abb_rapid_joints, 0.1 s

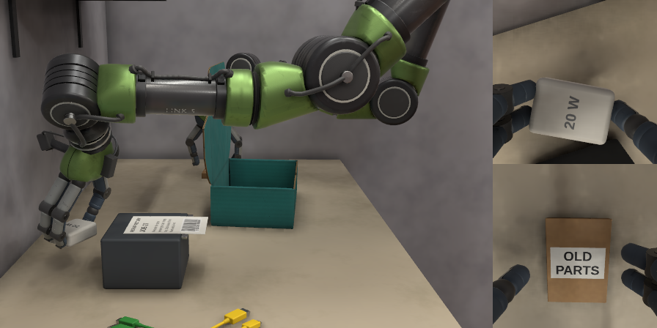R joints 6 10 97 2 -66 164, 597 -290 39, 1 -14 -99, -99 -12 0, 74, tips 0 -46 146, 12 45 146, -12 46 147. L joints 15 40 53 43 -100 57, 723 294 64, 30 -9 -95, -28 -96 0, 57, tips 0 35 145, 12 -38 146, -12 -40 146. Torso joints 618. Base. Camera 381 1118 363, 10 -97 -23, -100 -10 0
T_ROB_R: MoveAbsJ [6.1,10.4,96.5,2.5,-66.4,164.3], vmax, fine, tool0;
T_ROB_R: g_MoveTo 74.3;
T_ROB_R: Set_thumb [0.0,-46.0,145.9];
T_ROB_R: Set_index [11.5,45.0,146.4];
T_ROB_R: Set_middle [-11.5,45.7,146.8];
T_ROB_L: MoveAbsJ [15.0,40.0,53.0,42.9,-99.6,56.7], vmax, fine, tool0;
T_ROB_L: g_MoveTo 56.8;
T_ROB_L: Set_thumb [0.0,35.3,144.9];
T_ROB_L: Set_index [11.5,-37.6,146.5];
T_ROB_L: Set_middle [-11.5,-39.7,146.2];
Set_torso [618.4];
Set_base [0.0,0.0,0.0];

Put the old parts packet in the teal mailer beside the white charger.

T_ROB_R: MoveAbsJ [6.1,9.9,93.9,2.5,-63.1,164.1], vmax, fine, tool0;
T_ROB_R: g_MoveTo 69.5;
T_ROB_R: Set_thumb [0.0,-44.2,145.9];
T_ROB_R: Set_index [11.5,43.2,146.4];
T_ROB_R: Set_middle [-11.5,43.8,146.8];
T_ROB_L: g_MoveTo 42.3;
T_ROB_L: Set_thumb [0.0,19.1,141.7];
T_ROB_L: Set_index [11.5,-22.8,143.7];
T_ROB_L: Set_middle [-11.5,-25.1,144.3];
Set_base [0.1,0.0,0.0];
